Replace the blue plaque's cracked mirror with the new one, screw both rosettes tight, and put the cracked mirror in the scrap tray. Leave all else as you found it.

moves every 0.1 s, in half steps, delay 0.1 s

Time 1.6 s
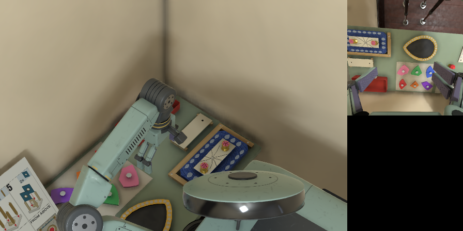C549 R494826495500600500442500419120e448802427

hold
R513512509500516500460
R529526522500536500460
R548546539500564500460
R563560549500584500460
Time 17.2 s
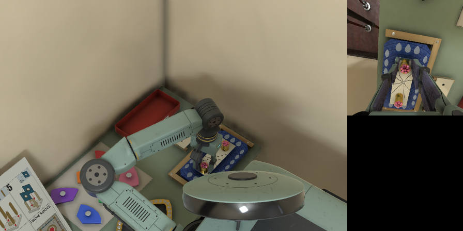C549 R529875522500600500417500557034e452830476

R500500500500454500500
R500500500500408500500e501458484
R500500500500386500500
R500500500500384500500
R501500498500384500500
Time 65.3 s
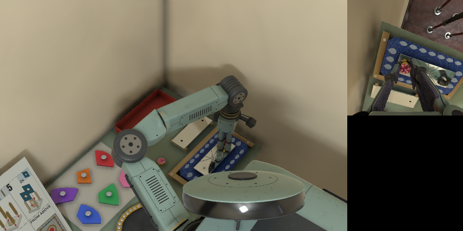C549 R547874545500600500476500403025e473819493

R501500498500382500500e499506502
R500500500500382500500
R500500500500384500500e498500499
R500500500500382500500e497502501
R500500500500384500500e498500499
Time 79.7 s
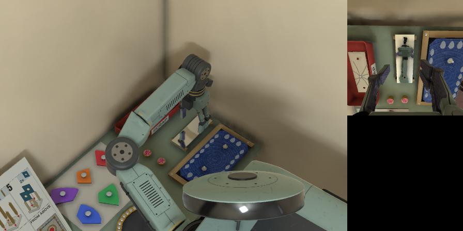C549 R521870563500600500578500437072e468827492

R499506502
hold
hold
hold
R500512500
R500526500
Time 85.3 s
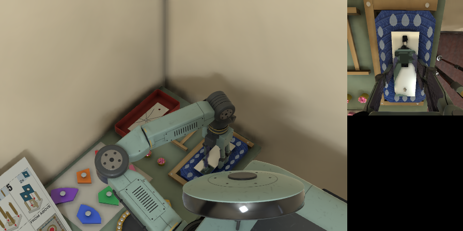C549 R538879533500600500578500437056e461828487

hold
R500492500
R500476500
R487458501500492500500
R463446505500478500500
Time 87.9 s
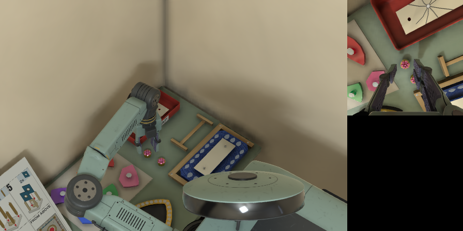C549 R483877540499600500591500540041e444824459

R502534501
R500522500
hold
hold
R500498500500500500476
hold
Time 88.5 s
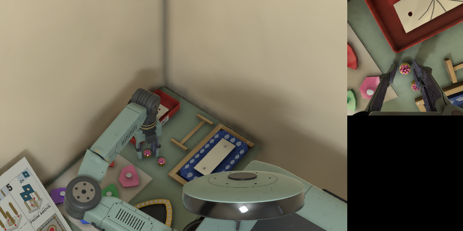C549 R483883540500600500591500540041e443827459

hold
hold
hold
hold
hold
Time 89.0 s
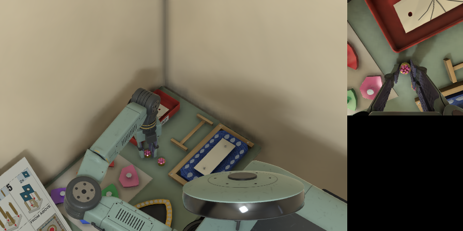C549 R483883540499600500591500540025e444827459

hold
R500484500
R503464499500498500500
R516440501500492500500
R534428503500482500500
R564438504500466500500
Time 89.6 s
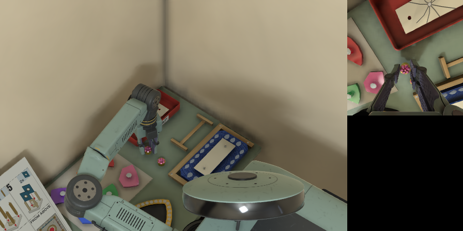C549 R484876540500600500590500543025e445824459

R588460505498450499500
R604482506498444499500e535472545
R607494508500440500500e532498557
R610500508501440498500e536498558
R607502506501440498500e540502560
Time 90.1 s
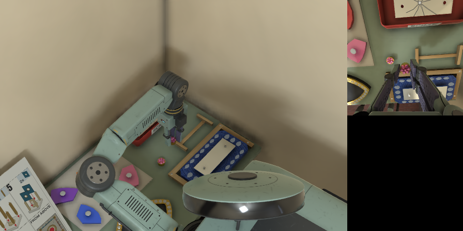C549 R506866542499600500565501576025e453815469

R607500506500440500500e544504560
R608500507500438500500e551500560
R605502507500440500500e555508562
R605506507501440498500e557506559
R587514507501452498500e548500544
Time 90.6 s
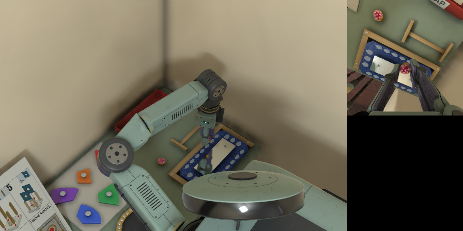C549 R534867543499600500517501599025e466815485

R562522505501464498500e536496529
R532522502501480498500
R510516499
R500510500
R498506499
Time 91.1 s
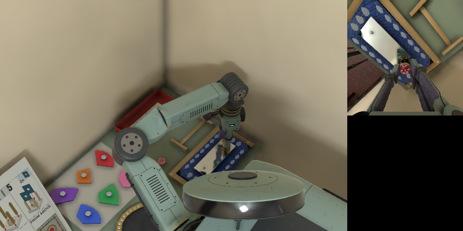C549 R548871544500600500490500599025e474816492

hold
hold
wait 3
R500502500
R499502502
R499504502
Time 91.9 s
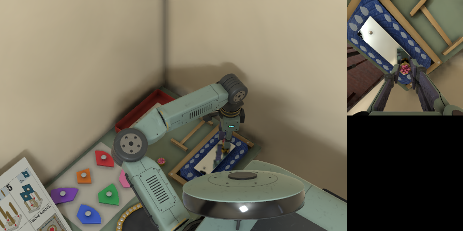C549 R547872544500600500490500599025e473816492

R500508500
R500510500
R500510500
R500508500
hold
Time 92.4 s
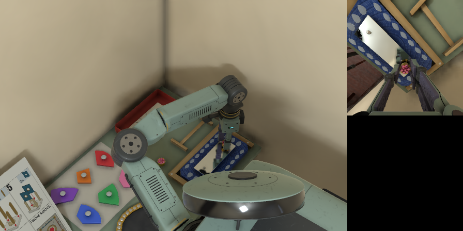C549 R547874544500600500490500599025e473817493

hold
R500504500500546500500
R500504500500594500500
R500504500500618500500
R500504500500620500500e497538512
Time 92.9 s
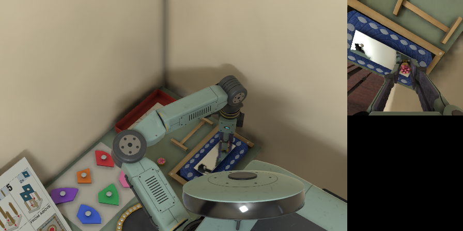C549 R547874544500600500530500595025e473819493

R500504500500620500500
R500504500500620500500
R500504500500620500500
R500504500500618500500
R499504497500618500500e499514504
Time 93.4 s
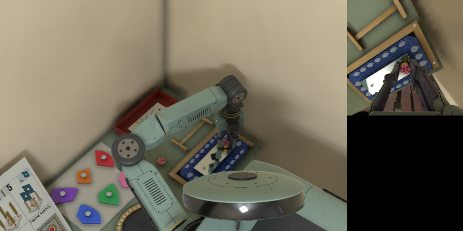C549 R547874545500600500598500522025e472827496

R499504497500620500500e498500499
R498504499500618500500
R498504499499618502500e500502500
R498504499499620502500e500498500
R498502499499618502500
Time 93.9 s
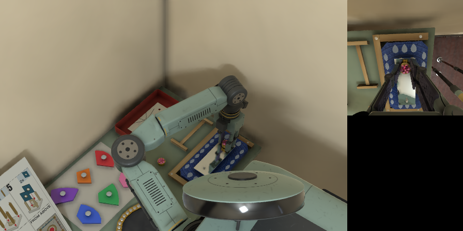C549 R548874545500600500568500426025e472829497

R498502499500620500500e499508502
R498502499500618500500e499494497
R498502499500616500500
R497502501499616502500
R498502499499620502500e501494498
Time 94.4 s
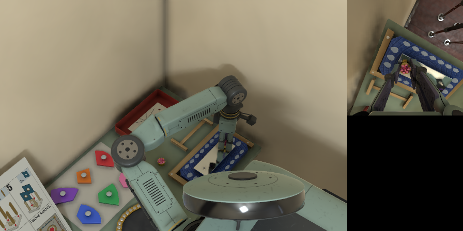C549 R547874544501600500470500405025e472829496

R499502502500620500500
R499502502500618500500
R499502502500616500500e499492497
R500502500502616501500
R500502500502616501500
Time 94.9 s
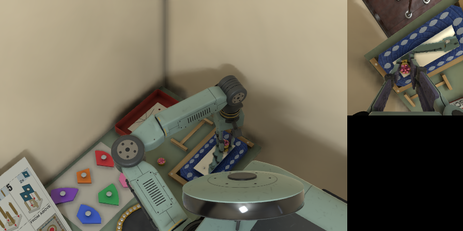C549 R547874544500600500402500479025e472829497

R500502500500618500500
R500502500500612500500
R502502501500570500500
R502502501500528500500
hold
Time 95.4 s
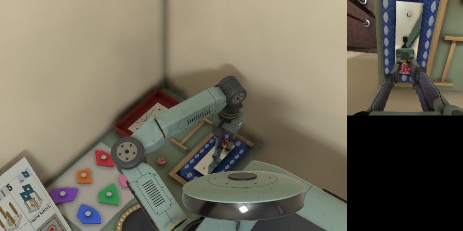C549 R547874544500600500419500559025e472833498

hold
R500500500500500500500
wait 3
R502502501500494500510e501490498
R502502501500484500500e502474494
R503502499500448500500e501460488
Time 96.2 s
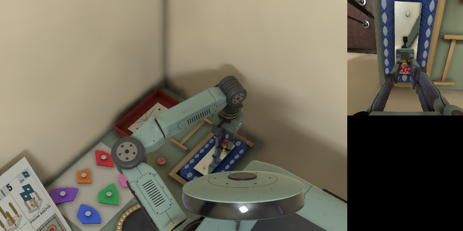C549 R547874544500600500419500558026e472833498

R500500500500410500500
R500498500500388500500
R500500500500384500500
R500500500500384500500e499484494
R500500500501384498500
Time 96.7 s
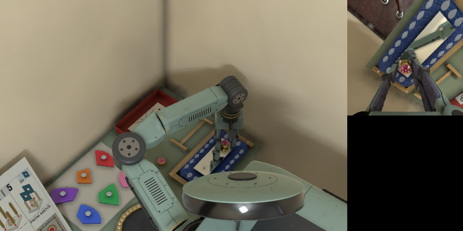C549 R547875544500600500401499487035e473824495

R500500500501382498500
R500500500500382500500
R500500500500384500500e504480493
R500500500500384500500e500502500
R500500500500386500500e499508502
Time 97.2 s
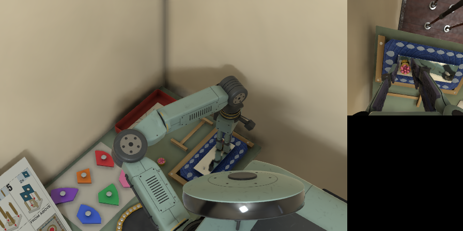C549 R547875544500600500462500408035e473818493

R500498500500382500500e500500500
R500500500500384500500e499504502
R500500500500382500500
R500502500500386500500e500500500
R500500500500384500500e497506501
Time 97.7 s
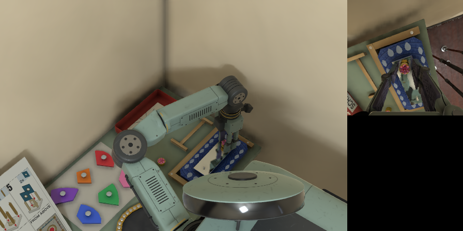C549 R547875544500600500560500420035e473819493

R500500500500382500500e498502499
R500500500500384500500e499504502
R500500500500382500500
R500500500500382500500e499506502
R500500500500384500500e500502500
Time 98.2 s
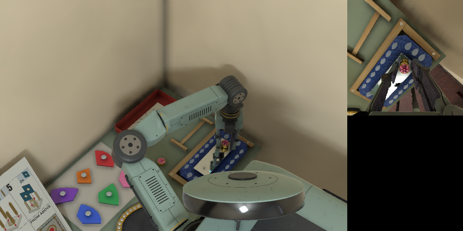C549 R548875544500600500599500511035e473819493

R500500500500384500500e501496498
R500500500500382500500e500500500
R500500500500384500500
R500500500500382500500e504480493
R498498499499390502482e503482495
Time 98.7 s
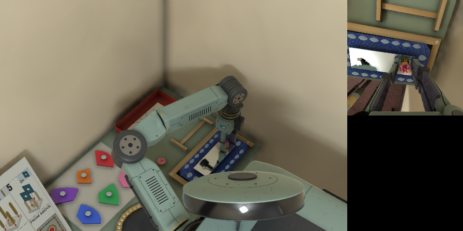C549 R548875544500600500541500591035e473819493

R500500500500434500500
R500502500500486500500
R500500500500548500500
R500498500500592500500e495534511
R500498500500612500500
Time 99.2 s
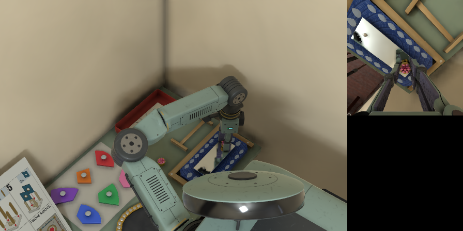C549 R547875544500600500506500600026e473817493

R500498500500616500500
R500498500500616500500
R500500500500618500500
R500498500500618500500
R502498501500616500500e501534513
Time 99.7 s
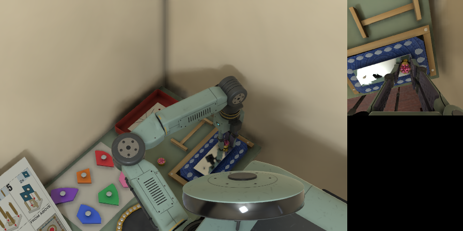C549 R547875544500600500588500547025e472826495

R502498501500618500500e502522508
R501500498500618500500e502498501
R500498500500616500500
R500498500500616500500e500502500
R500500500500616500500e501492498
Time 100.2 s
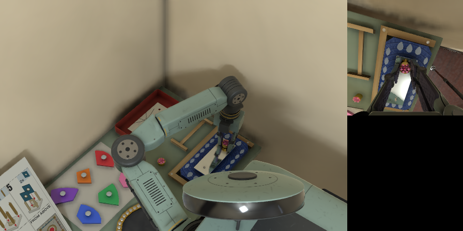C549 R547875544500600500586500448025e472829497

R500498500500616500500
R500498500500618500500
R500500500500618500500e501496498
R498498499500618500500
R498498499500618500500
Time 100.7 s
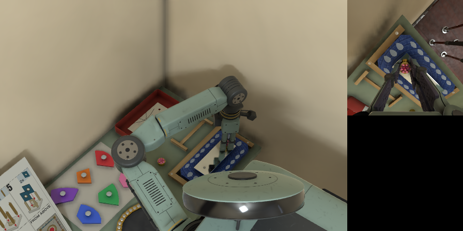C549 R548875545500600500499500400025e472830497

R500498500500618500500e500498500
R500498500500616500500e501488498
R500498500500616500500
R500500500500616500500e502500501
R500500500500616500500e502486497
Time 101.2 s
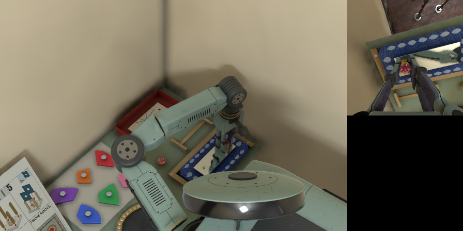C549 R547875544500600500413500451025e472830497

R500498500500618500500
R500498500500618500500
R500498500500612500500
R500498500500570500500
hold
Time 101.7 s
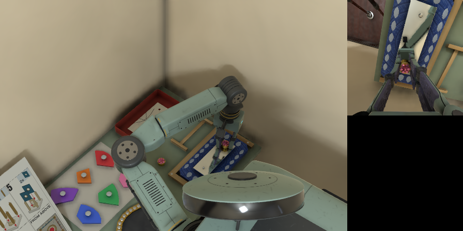C549 R547875545500600500413500549025e472832497

R501498498500504500500
hold
hold
R500498500
hold
R500496500
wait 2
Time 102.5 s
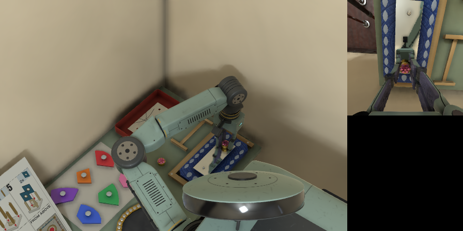C549 R547875544500600500419500559025e472832498

hold
R500498500500496500510
R500498500500486500500
R500498500500448500500
R498500499500410500500
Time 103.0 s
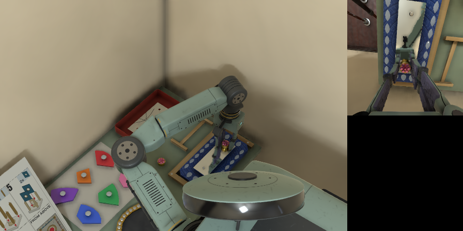C549 R548874544500600500415500552034e472832497

R498500499500388500500
R500500500500382500500
R500500500498382499500
R502500501500384500500
R500500500500384500500
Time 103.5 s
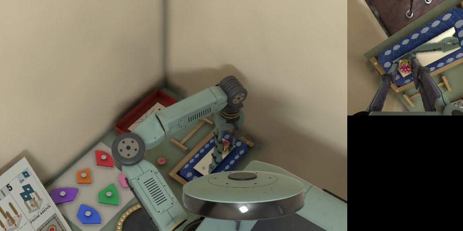C549 R547874544500600500410500457035e472826495

R500500500500384500500
R500498500500382500500
R500498500500382500500e502484494
R500500500500384500500e498498499
R499502502500384500500e498500499
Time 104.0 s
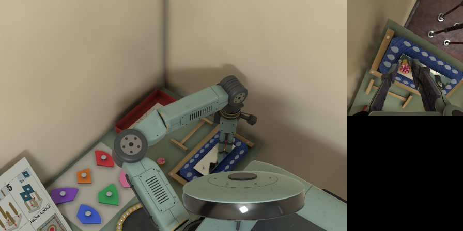C549 R548874544500600500491500400035e473819493

R500500500500382500500e497506501
R500500500500386500500
R500500500500384500500e499506502
R500500500502382501500e500500500
R500500500500384500500e499496497
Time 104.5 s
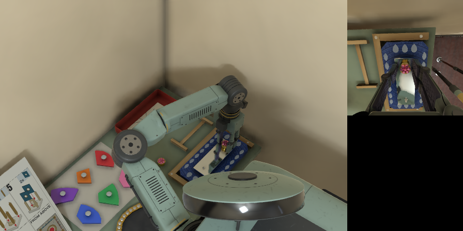C549 R547874544500600500582500442035e473819493

R500500500500384500500e500500500
R500500500500384500500e500498500
R500500500500382500500e498508503
R498500499500382500500e500500500
R500500500500382500500e501496498
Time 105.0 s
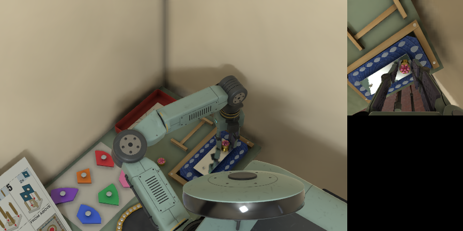C549 R547874544500600500591500541035e473819493

R500500500500384500500e502500501
R500500500500384500500
R500500500500384500500e504480493
R500498500500392500482e500500500
R500498500500432500500
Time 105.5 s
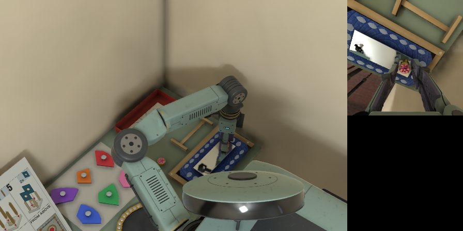C549 R547874544500600500512500599035e473817492

R500502500500484500500
R500500500500546500500e497522508
R500500500500592500500
R500500500500612500500
R500500500500616500500
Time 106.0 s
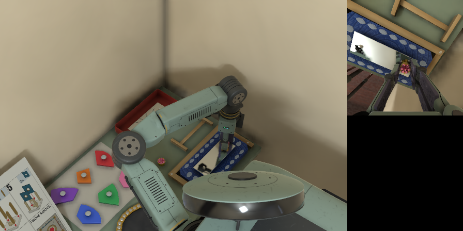C549 R547874544500600500533500594025e473822494

R502500501500618500500
R500500500500616500500
R500500500500618500500e501530510
R500500500500618500500e501514506
R501500498500620500500e502498501
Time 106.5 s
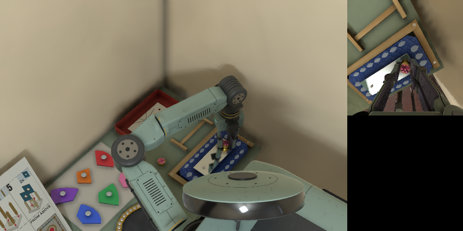C549 R547874544500600500598500519025e472829496

R501500498500618500500
R500500500500616500500
R500500500500618500500e501494498
R500500500500618500500
R500500500500618500500e500500500
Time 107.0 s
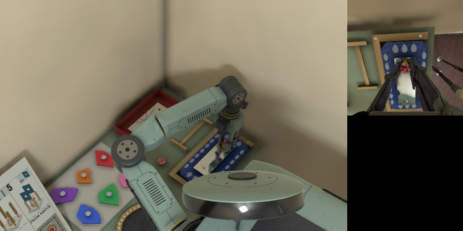C549 R547874544500600500565500424025e472830497

R500500500500616500500e501492498
R500500500500616500500
R500500500500616500500
R500500500500618500500e500500500
R500500500500616500500e499490497
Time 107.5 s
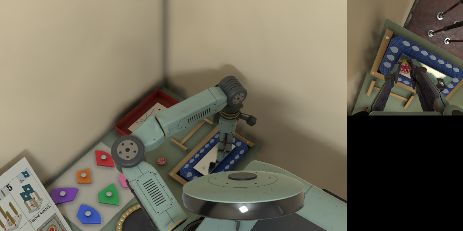C549 R547875544500600500467500406025e472830497

R500500500500614500500
R500500500500618500500e500502500
R500500500500618500500e501494498
R500500500500616500500
R500500500500616500500e500498500
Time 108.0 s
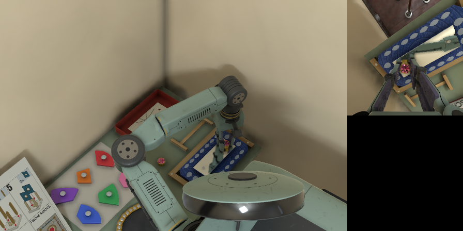C549 R547875544500600500402500480025e472829497

R500500500500616500500e499492497
R500500500500610500500
R500500500500572500500
hold
hold
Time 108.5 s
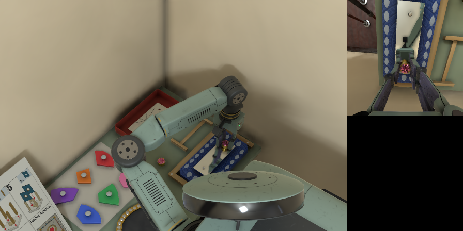C549 R547875544500600500419500559025e472830497

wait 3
R500502500
hold
hold
R500502500500496500510
R500502500500486500500
R500500500500448500500
R500500500500410500500
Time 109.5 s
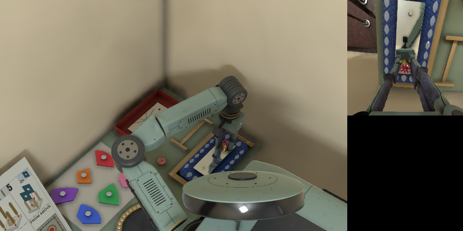C549 R547875544500600500417500555032e472830497

R500500500500388500500
R500500500500384500500
R500500500500382500500
R500500500500382500500
R500500500500384500500
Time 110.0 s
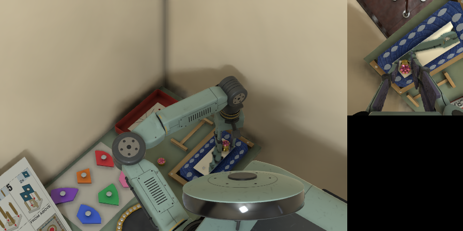C549 R547875544500600500406500467035e473823495

R500498500500382500500e503478492
R499498502500384500500e499494497
R500500500500384500500e498500499
R500500500500384500500e497506501
R500500500500382500500
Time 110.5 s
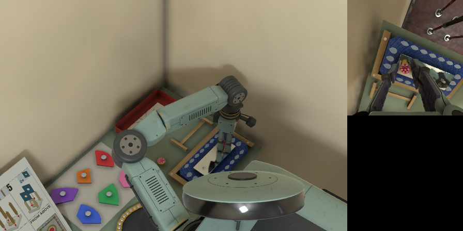C549 R547875544500600500481500402035e473819493

R500500500500384500500e500498500
R500500500502384501500e500500500
R500500500500384500500e500502500
R500500500500384500500e499506502
R500500500500382500500
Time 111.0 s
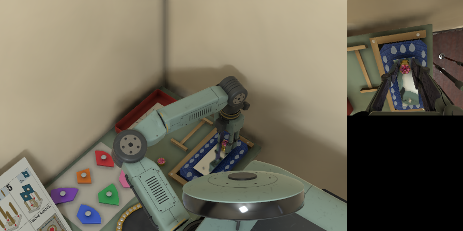C549 R547875544500600500574500433035e473819493

R500502500500382500500e500500500
R498500499500382500500e500502500
R500500500500382500500e500500500
R500500500500382500500e501504503
R500500500500384500500
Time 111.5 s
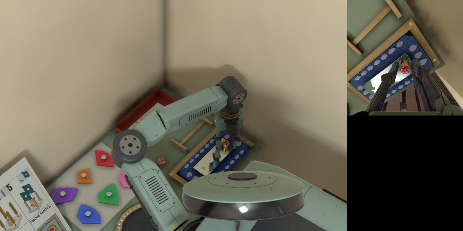C549 R547875544500600500595500531035e473819493

R500500500500384500500e499506502
R500498500500384500500e501504503
R500500500500382500500
R500500500500390500482
R500500500500434500500
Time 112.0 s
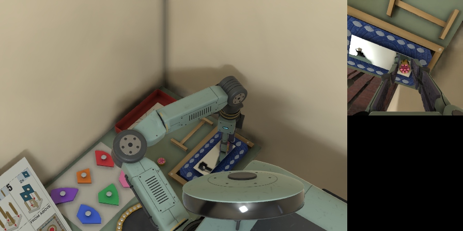C549 R547875545500600500520500598035e473818493

R500500500500486500500
R500500500500548500500
R500500500500592500500
R500500500500612500500e494538513
R500500500500616500500
